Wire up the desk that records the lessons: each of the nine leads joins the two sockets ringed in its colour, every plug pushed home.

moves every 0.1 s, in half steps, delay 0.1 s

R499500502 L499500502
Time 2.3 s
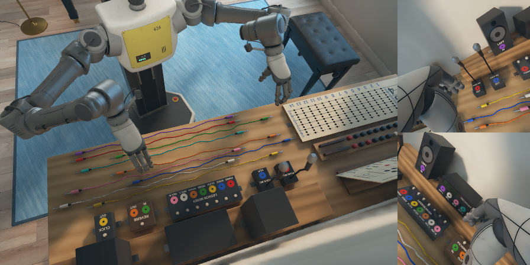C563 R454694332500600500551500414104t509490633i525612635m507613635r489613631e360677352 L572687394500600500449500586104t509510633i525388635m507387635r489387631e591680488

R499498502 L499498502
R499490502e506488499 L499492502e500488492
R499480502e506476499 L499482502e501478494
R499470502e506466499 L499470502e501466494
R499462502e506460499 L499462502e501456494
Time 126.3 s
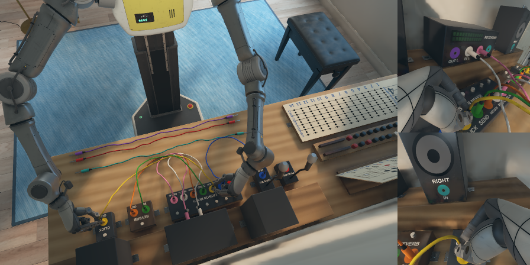C563 R410747283565575509507505400000t517540634i518557636m507548569r489545561e354667374 L523748316429569510513499599000t517459633i518439635m507453574r489456566e558689418

Rt502519493
Rt502519493
Rt502519493
Rt502519493
R499536506t502519494 L497532505t500494499
R499522506t501512496i502489496m500499503r501499502 L497516505t500498500i500502499m500500502r500500501
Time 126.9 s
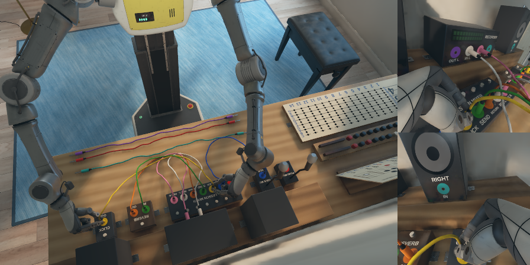C563 R411748282566575508507505400000t517539634i518555636m507548568r488547560e355668374 L523749316428569510513500599000t517460633i518440635m507453574r489456566e557688417

R498506507t500501499i500504499m500499506r501497507 L497502505t499505501i498495500r500501504e523502517
R498498507t499492500i499514500m500497509r500499508 L497494503t498510501i498490500m500499504r500501505
R499494506t499491500i498516499m500499508r500498508 L497490505t498510501i498489501m500500502
R499490506t499491500i498515500m500499504r500499505 L498488507t499508500m500500502
R498484507t499496500i499506500m500500502 L501486506t499505500m500500502
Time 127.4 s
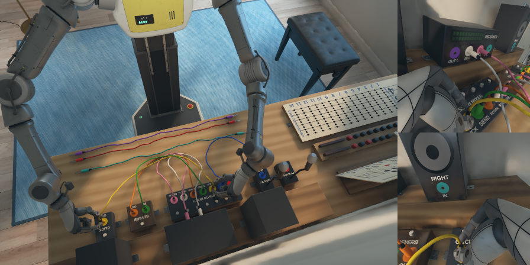C563 R410748283565576510507507400007t516533634i517567635m507546577r489545569e352665375 L522748316429570511513498599010t516468634i517431635m507452578r489457571e561689420

R491470504t500499500i499500500m500501502 L513474503t500502500i500499500m500500502
R482454502499498502500t500501500i500498500 L523458501500500498500t500499500
R478436510497496515500 L523438509501498485500i500501500
R479426524494496528500 L514426525501496471500
R480426544492496535500 L506428548499496463500
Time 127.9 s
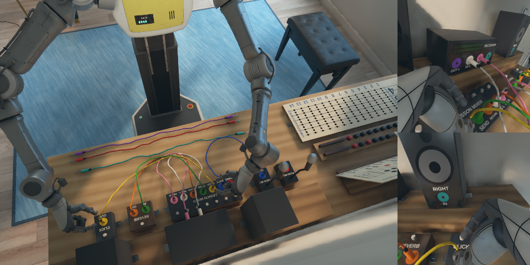C563 R407738283561579509508506400014t515529634i516572635m507547580r489543571e346655375 L526738316432573511513497599014t515471634i516428636m507453580r489457571e567686423

R482438562492494535500 L497438564499496463500
R483452572492494535500 L494452576501496463500
R479466575494494536500 L495466581501496463500
R478482577494494536500 L498480587501496463500
R476492578494494536500 L503492588501496463500
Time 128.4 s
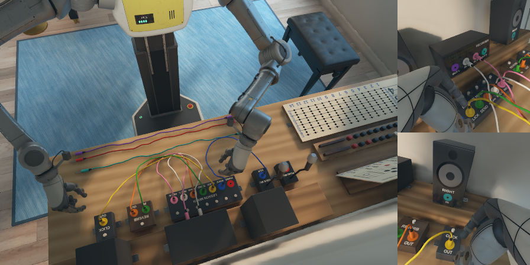C563 R401723298533594504511501401013t515530634i516572635m507547580r489543571e338624376 L527723332461592508507494600013t515471634i517429636m507453580r489457571e583682436

R476498580494494536500 L505500589503496462500
R476502580492494537500e498456509 L508502591503496460500
R476504580493494539500e487478515 L508504591503496460500
R476506578495494538500e485496516 L511506588503496460500
R475506576495494538500e487504513 L514506585503494460500
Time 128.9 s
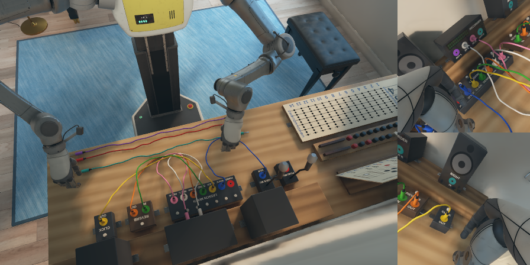C563 R393722318502600498515497401013t515530634i516572635m507547580r489543571e336611379 L529722355494600507500493600013t515471634i517429636m507453580r489457571e588683447

R476510572492494537500e486518512 L520510582505494460500
R478518563492494537500e491530504 L527522570505496460500
R478528553492496537500e497544497 L533534558505496460500
R481540542492496537500e508552484 L541544552505496460500
R485548532492494537500e517564477 L547550550503494460500
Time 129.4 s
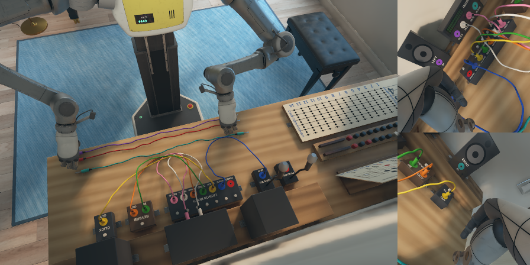C563 R385725335470595490521497402013t515530634i516572635m507547580r489543571e333618382 L536725375528596508492494600013t515471634i517429636m507453580r489457571e589685452

R487554524492494537500e526568473 L551556549503494460500
R490560517492496537500e539572466 L552560545503496460500
R494564508492496537500 L550564535503496460500
R497572503492496537500 L547572526503494460500e485518499
R498574499492494535500e551588479 L539576517501494463500e477522491
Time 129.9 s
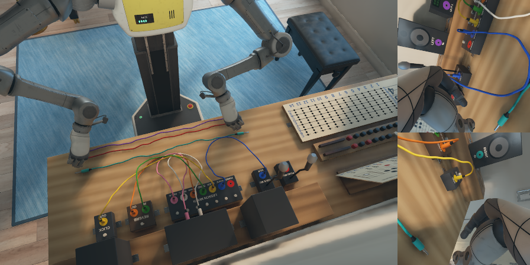C563 R380738340441579483526498403013t515530634i516572635m507547580r489543571e341637374 L550738386559580511486497599013t515471634i517429636m507453580r489457571e588688457

R498574500493496531500e541588492 L531574511500496467500e473524490
R497562503495498522500 L518562508500498475500e475522492
R499544502497498511500 L508544506501498485500
R500524502497498505500 L501524504
L500510502
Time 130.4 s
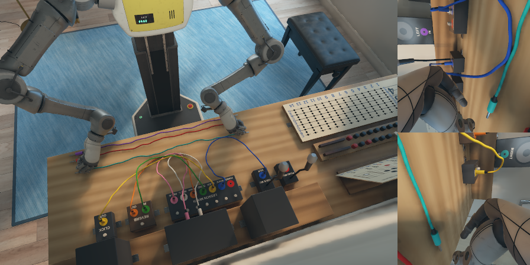C563 R379754339425562477529500404013t515530634i516572635m507547580r489543571e352657371 L558754389577562514482500598013t515471634i517429636m507453580r489457571e582694455

hold
hold
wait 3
R498502500
hold
hold
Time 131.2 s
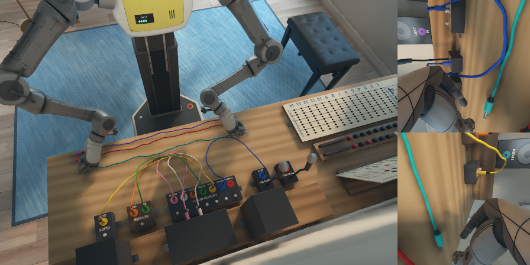C563 R379755339425562476529499404013t515530634i516572635m507547580r489543571e352658371 L558755389577562514482500598013t515471634i517429636m507453580r489457571e581695455

hold
R500520502500504502500 L500520502
R500538502502506501500 L500540500
R503544503 L500548500
R500540502500502500500 L500542502
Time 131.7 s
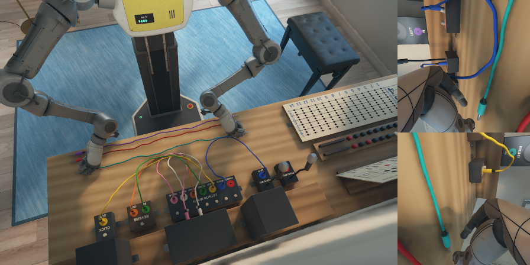C563 R378760339424561479527501404013t515530634i516572635m507547580r489543571e354661371 L558760389578561515482500598013t515471634i517429636m507453580r489457571e580696455

R500534502e514516499 L499534502
R500524502 L499526502
R502514501 L500514502
L500506502
hold
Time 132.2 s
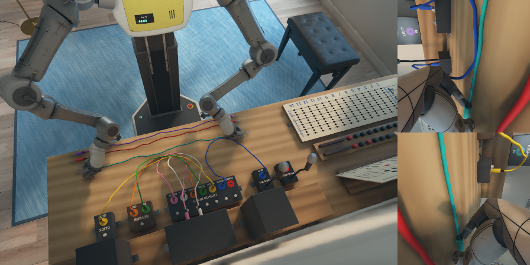C563 R379766339424561479526500404013t515530634i516571635m507547580r489543571e357666372 L558766389578561514482500598013t515471634i516429636m507453580r489457571e577699456

Rt500504499i501497499 Lt500498500i500503500
Rt501509498i502492498m500500497r500500497 Lt501495500i501507500
Rt501514496i502487496
Rt501512497i502488497m500500496r500500497 Lt501496500i501509499
Rt500508498m500500497r500500497 Lt500496500i501509499
Rt500508498m500500497r500500497 Lt500496500i501509499
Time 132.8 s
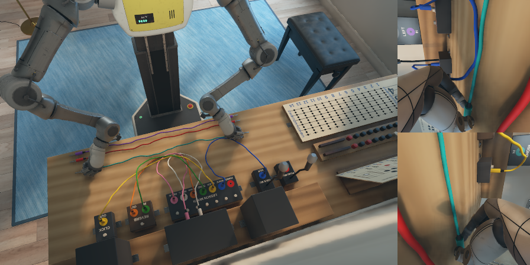C563 R379766339424561479526500404002t516537632i517563633m507547577r489543568e357666372 L558766388578561514482500598006t516466634i516433636m507453580r489457571e577699456

Rt500508498i501494499m500500497r500500497 Lt500496500i501508499
Rt500509498i501493499m500500497r500501497 Lt500498499
Rt500509497i501493498m500500497r500501497 Lt501492498i502513496m500500498r500500499
Rt500510497i501492498m500500497r500501497 Lt501486496i503518494m500500496r500500497
Rt500511497m500500497 Lt502484495i504520493
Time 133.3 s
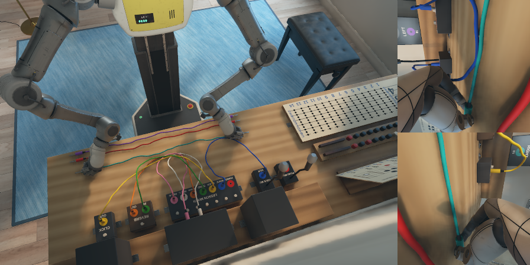C563 R379766339424561479526500404001t517538633i517563634m507547572r489544563e357666372 L558766388578561514482500598002t516463634i517437637m507453580r489457571e577699456

Rt500511497m500501497r500501498 Lt501485495m500500497r500500497
Rt500511497i501491497 Lt501485495i503519493m500500497r500500497
Rt501511497r500502499 Lt501485495m500500497r500500497
Rt501511497 Lt501485495m500500497r500499497
R499500502t501514496i502489496 L499502502t502483494i504521492m500500497r500499497
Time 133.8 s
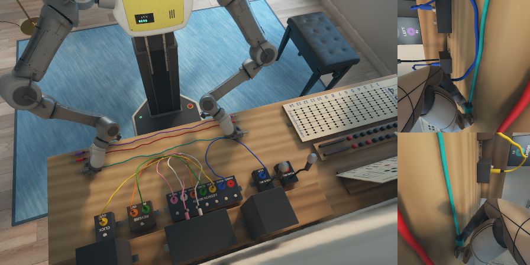C563 R379766339424561479526500404001t517538633i517563634m507548568r489546560e357666372 L558766388578561514482500598001t516462634i517438637m507452574r489457566e577699456

R501484504500498500500t501515495i502487496 L488484501500502500500t502481493i504522491m500500497r500499497e507490488
R505462505500492500500t501515495i502486495 L472464496500508500500t502481494i504523491m500500497r500499497
R510438508500482500500t500510497i501491497 L452440489500518500500t502484494i503520492m500500497
R515426513502474500500t500508498i501492498m500501500 L435426487502526500500t501485495i503518493m500499497r500499498
R518422514502470501500t500510497i501490497e453440509 L427420487501528498500t501487496i502516494r500498499
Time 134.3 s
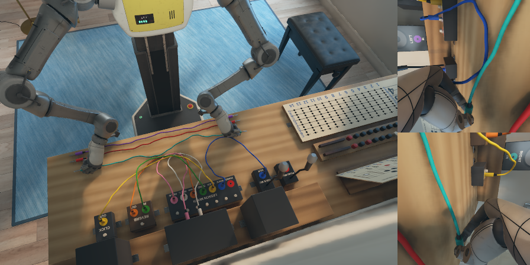C563 R380759340425561475533500405001t517539633i517563634m507548568r489547560e353660371 L552759387578562509488500599001t516463634i518439637m507452569r489455561e578697453

R519424512500468502500t501512496i502488496 L422422484501530498500t501484495i501518493e497482453
R518428508500468502500t501514495i503486495e449446521 L422428482502530500500t502482495i503519493e492482449
R521432503500466502500t501515494i503485494e452444524 L419432481502530500500t502480494i504521492e485484448
R520444491502466501500t501515495 L417434479502528500500t502479493i504522491e479488446
R523454478502466501500t501516495i502484494 L416436475502528500500t502482494i502519492e473486441
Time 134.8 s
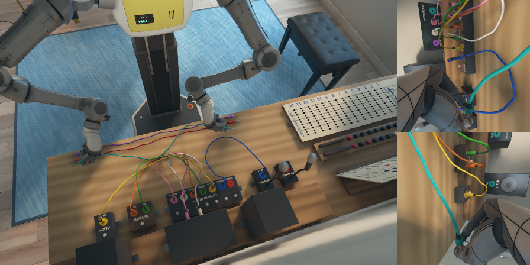C563 R386739341435561455558502419001t517539633i518563635m507549568r489547560e341647375 L532738381579561488516499599002t516463635i519439637m507451567r489453560e576693443

R526460465500468500500t501516495e473452515 L418442466502530500500t502484495i499517493e470484435
R527462458500468500500t501516494e472456519 L420446458502530500500t502490497i500511496e467478434
R527460458502468500500t501516494 L421448453500530500500t502489497i502513496e467474434
R529456460502466500500t501516494 L420450450500530500500t502487496i502515495e467468434
R533456467502466500500t501516495 L423458445500530500500t502485495i502517494e468466436
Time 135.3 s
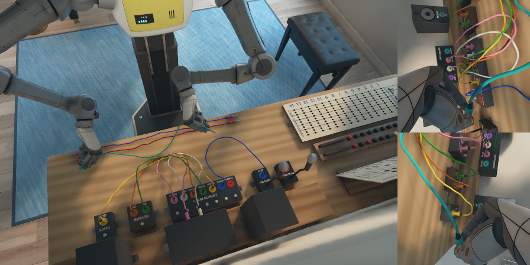C563 R393728331450561439580504439001t517539633i518563635m507549568r489547560e336634378 L509722371573560468542497591002t516464635i518439636m507451567r489453560e568689427

R537456473500466502500t501515495 L425466436502532500500t503483494i503518493e471462439
R539462482500466500500t501516495 L429478429502532500500t503481493i504520492e474460445
R538468487502466500500t501516494 L434488421500532502500t503479493i504521491e477458448
R539476482502466500500t501516494 L438496416500530502500t503479493i501521491e480458453
R538484470502468500500t501516494 L442500413500532502500t503479493i496521490e481458457
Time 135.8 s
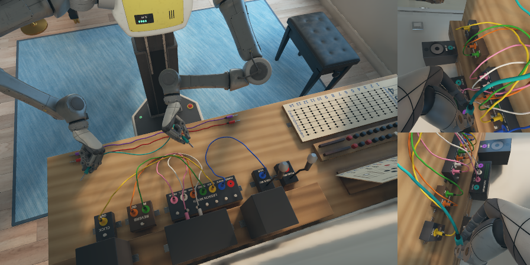C563 R403717324471562427594505467001t517539634i518563635m507549568r489547560e333624381 L489715352563560450565495576001t516463634i525441637m507451567r489453560e559681412

R540492451502468501500t501515495i502483494 L449502408500532502500i491521490e484454461
R542496434502466500500t501515495 L456502406500532502500
R537500433502470500500t501515495 L470500412502528501500t505480493i500522491
R530502439502476500500t501516494 L479502423500524502500t506479493i504520492
R532500445502478500500t501516494 L486500433500522502500t506479493
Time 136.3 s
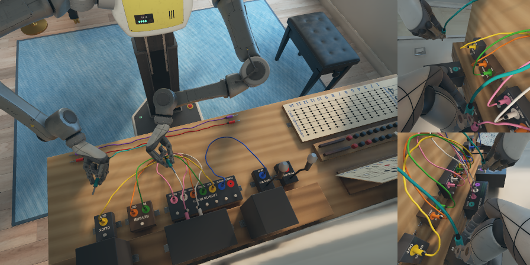C563 R414715310492563422600506495001t517539634i517563635m507549568r489547560e336624378 L475714327548560437583493556001t516463635i519440636m507451567r489453560e553671402

R525502457502482500500t501516494 L496504450500516502500t506479493i498522490
R510506467500488502500t501516494 L504504464500512502500t506480493i494524489
R501506471499492502500t501516494 L507508471500510502500t507480493i496524489
R508500473498492500500t501516494 L508506473500510502500t507485495i501515494e502482491
R512500472500492498500t501516494 L507508471500508502500t505490497i500511496e500482490
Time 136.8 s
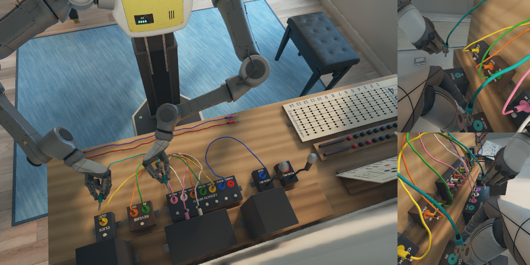C563 R419716298503564423599507510001t517539634i517563635m507549568r489547560e333646383 L473715314539561431590493544001t516463635i519440637m507451567r489453560e552666399

R514504472500490498500t501516494 L507506471500508500500t505490497
R514514466500488500500t501516494 L508516467500512500500t505490497
R515536451500482502500t501516494 L516538455500518500500t505489497
R514552449500480500500t501516494 L520554454500520500500t505487497i502513496
R511554470t501516494 L514554472t505486496i502515495
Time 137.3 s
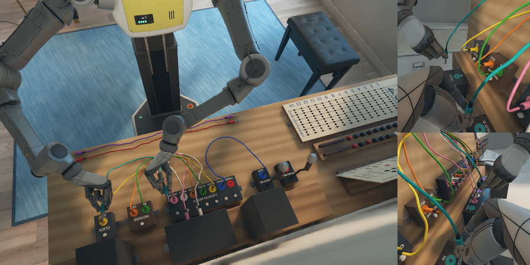C563 R422720288512564424598507521001t517539634i517563635m507549568r489547560e340663383 L474719304531561427594493534002t516464635i517439636m507451567r489453560e551665397

R506538492498496500500t501516494 L506540492500504502500t505484495i503517494
R501518504t501514495i503485494 L499518506t505485495
Rt500508498i502491497 Lt505490497i502512496
R501498504498502500500t499505499i501493498 Lt505490497
R502500501t500506498 Lt505490497
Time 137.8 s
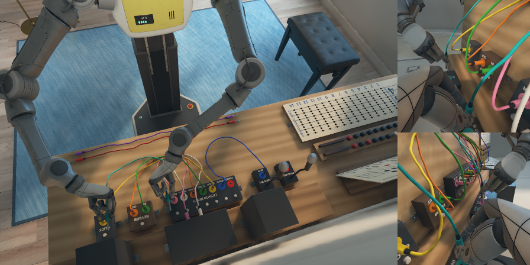C563 R423728284516564425596507527001t517538634i518563635m507549568r489547560e347673383 L475728300527562426595493529002t516463635i517439637m507451567r489453560e549669399

Rt500507498i501494498 Lt505489497i502511496
Rt500507498i501494498 Lt505489497
Rt500507498 Lt505489497
R501498504t500507498 L503498503t505489497
Rt500507498 Lt505489497
